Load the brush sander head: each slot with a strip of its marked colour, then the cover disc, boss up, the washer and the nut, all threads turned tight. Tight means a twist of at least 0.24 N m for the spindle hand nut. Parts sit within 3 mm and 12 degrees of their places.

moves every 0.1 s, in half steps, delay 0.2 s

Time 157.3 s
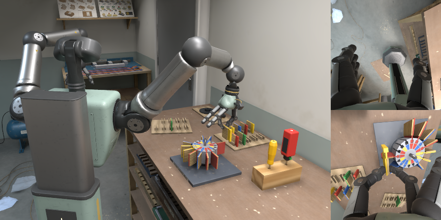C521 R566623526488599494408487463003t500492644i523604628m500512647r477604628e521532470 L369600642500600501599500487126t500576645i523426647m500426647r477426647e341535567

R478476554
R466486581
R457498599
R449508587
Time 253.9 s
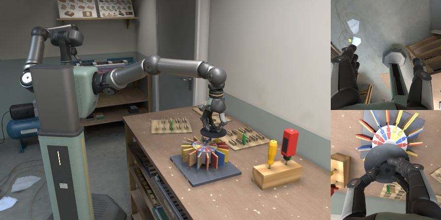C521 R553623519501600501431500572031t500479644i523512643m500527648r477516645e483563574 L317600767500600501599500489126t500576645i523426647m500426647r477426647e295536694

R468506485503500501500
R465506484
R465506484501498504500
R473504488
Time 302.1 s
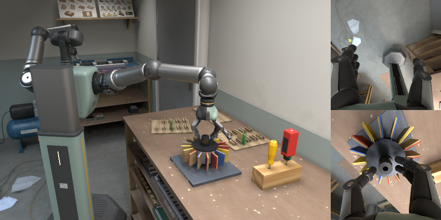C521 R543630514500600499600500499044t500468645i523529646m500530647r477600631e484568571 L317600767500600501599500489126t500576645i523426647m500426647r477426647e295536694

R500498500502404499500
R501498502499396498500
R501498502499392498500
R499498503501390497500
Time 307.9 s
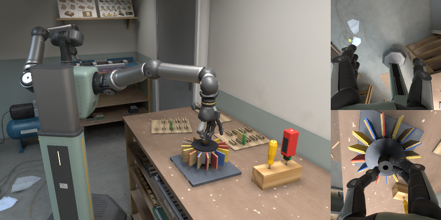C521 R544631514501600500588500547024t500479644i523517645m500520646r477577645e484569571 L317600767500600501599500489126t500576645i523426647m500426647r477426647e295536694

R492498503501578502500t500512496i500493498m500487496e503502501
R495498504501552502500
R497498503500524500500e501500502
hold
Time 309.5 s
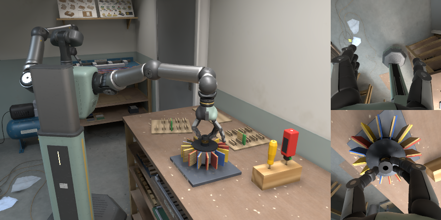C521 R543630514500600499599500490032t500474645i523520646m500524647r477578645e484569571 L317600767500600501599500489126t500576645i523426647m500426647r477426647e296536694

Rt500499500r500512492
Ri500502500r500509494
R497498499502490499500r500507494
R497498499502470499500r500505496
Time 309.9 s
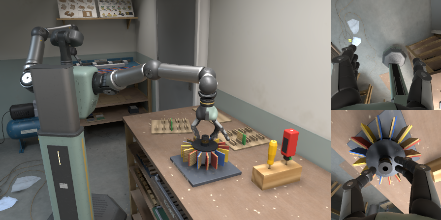C521 R543630514500600499599500490044t500468645i523528646m500530647r477596634e484569571 L317600767500600501599500489126t500576645i523426647m500426647r477426647e296536694

R500498500500444500500
R500498500499420498500
R501498502499404498500
R501498502499396498500
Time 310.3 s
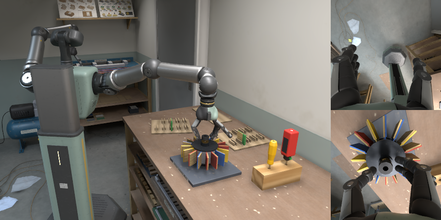C521 R543631514500600500596500528044t500469645i523529646m500530647r477602629e482565570 L317600767500600501599500489126t500576645i523426647m500426647r477426647e296536694

R501498502499392498500
R501498502501392497500
R499498504502392499500
R497498503500392500500
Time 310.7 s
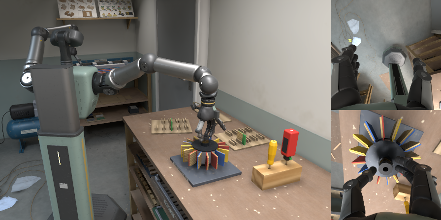C521 R544630515500600500556500583044t500469645i523529646m500530647r477602630e478558570 L317600767500600501599500489126t500576645i523426647m500426647r477426647e296536694

R495498504499390498500
R495498504501390497500
R494498502501392497500
R494500502501392497500
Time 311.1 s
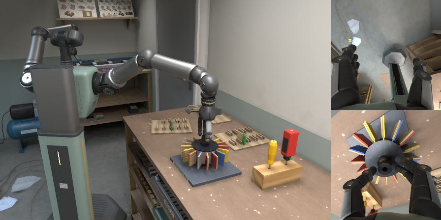C521 R544631516500600500478500598044t500469645i523529646m500530647r477602630e476554572 L317600767500600501599500489126t500576645i523426647m500426647r477426647e296536694

R494498502501394497500
R494498500501394497500
R491498499499392498500
R491498497499390498500
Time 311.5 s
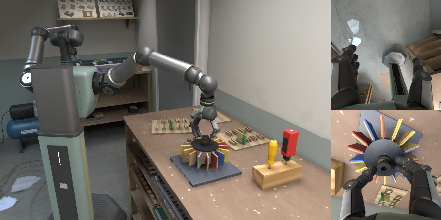C521 R543630517500600500414500551044t500469645i523529646m500530647r477602630e475551572 L317600767500600501599500489126t500576645i523426647m500426647r477426647e296536694

R491498497502390499500
R492498496502392499500
R494500496502394499500
R494500496501398497500
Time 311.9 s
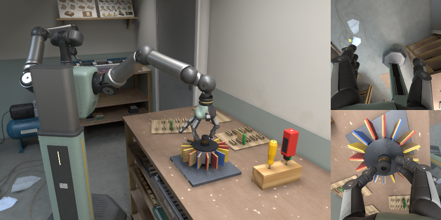C521 R542630517500600500407500463044t500469645i523529646m500530647r477602630e475552573 L317600767500600501599500489126t500576645i523426647m500426647r477426647e296536694

R494500496501410497500
R494496494499426498500
R496498495500452500500
R499498496500476500500
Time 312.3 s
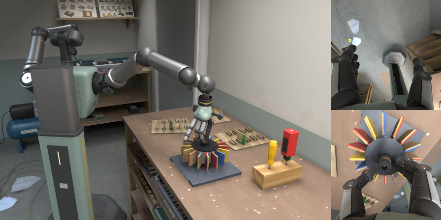C521 R541631516500600500446500416044t500469645i523529646m500530647r477602630e475552572 L317600767500600501599500489126t500576645i523426647m500426647r477426647e296536694

R499500498
hold
hold
Rt500503500i500497500m500497500
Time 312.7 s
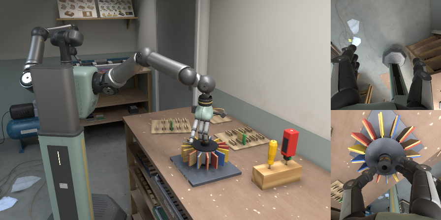C521 R541631516500600500460500408044t500469645i523529646m500530647r477602630e475553572 L317600767500600501599500489126t500576645i523426647m500426647r477426647e296536694

Rt500507500i500494500m500493500
Rt500510500i500490500m500490500
Rt500503500i500498500m500498500
Rt500510497i500493498m500493498r500497503
Rt500517494i500489496m500489496r500494505
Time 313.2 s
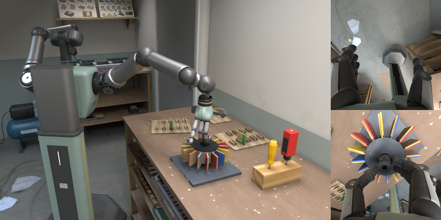C521 R541631516500600500460500408031t500474645i523523646m500523647r477602630e475553572 L317600767500600501599500489126t500576645i523426647m500426647r477426647e296536694

Rt500524490i500483494m500483494r500494505
Rt500522491r500494505
R497496497500512500500t500522491i500488496m500482494r500494505
R497496497500532500500m500483494r500493505
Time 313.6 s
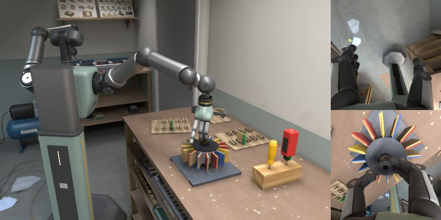C521 R542631517500600500460500408024t500478644i523516644m500520645r477596634e475553572 L317601767500600501599500489126t500576645i523426647m500426647r477426647e296536694

R497496499500556500500t500520492i500490497m500484495
R497496499500580500500m500485495
R499496498500596500500t500519492i500491497m500486495r500496502
R499496498500606500500t500519493r500495503
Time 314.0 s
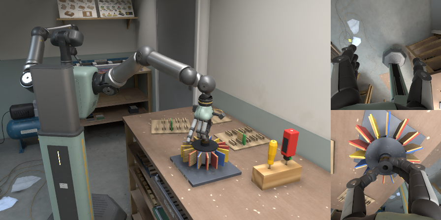C521 R542631517500600500428500430023t500478644i523515644m500519646r477590639e475551573 L317600767500600501599500489126t500576645i523426647m500426647r477426647e295536694

R499498498498610501500t500518493i500492498m500487496r500495503
R499498496499610503500r500495503
R499496496501612502500i500493498
R498498494501614502500t500517494m500488496
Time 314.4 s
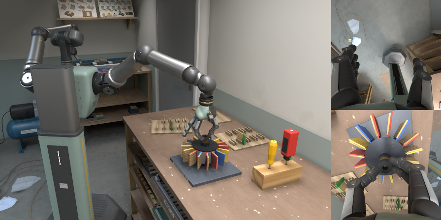C521 R543631518500600500401500511024t500478644i523515645m500519646r477584643e474551573 L317600767500600501599500489126t500576645i523426647m500426647r477426647e295536694

R498498494501614502500i500494498m500489496
R496498493499612503500t500516494
R496498493499612503500i500495498
R493498492501614502500
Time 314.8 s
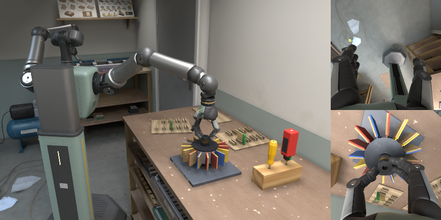C521 R545631517500600500440500580024t500478644i523515645m500519646r477582644e475554571 L317600767500600501599500489126t500576645i523426647m500426647r477426647e295536694

R491498492501612502500
R491498492501612502500
R490498495501612502500
R490498495501612502500
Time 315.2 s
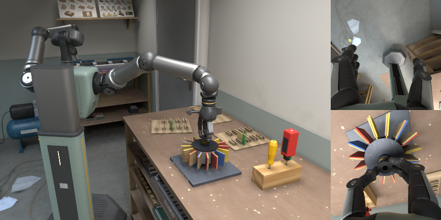C521 R545631515501600500518500598024t500478644i523515645m500520646r477582644e479559570 L317600767500600501599500489126t500576645i523426647m500426647r477426647e295536694

R491498497501612502500
R489498497501612502500i500493498m500486496
R489498499501610502500
R492498501501604502500e511518503
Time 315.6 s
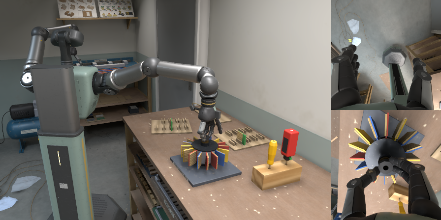C521 R544631514501600500578499562024t500479644i523516645m500521646r477582644e483567570 L317600767500600501599500489126t500576645i523426647m500426647r477426647e295536694

R492498503501594502500e500500500
R492498503501576502500e501500502
R495498504501550502500t500513495
R497498503501524502500
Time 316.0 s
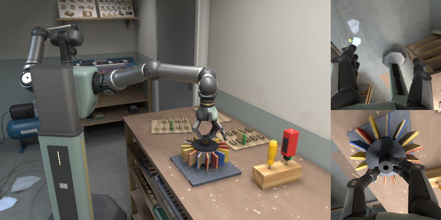C521 R543631514500600500600500496024t500479644i523516645m500521646r477582644e484569570 L317600767500600501599500489126t500576645i523426647m500426647r477426647e296536694

hold
Rt500512496i500493497m500487496
R499498503502500499500
hold
Ri500494498
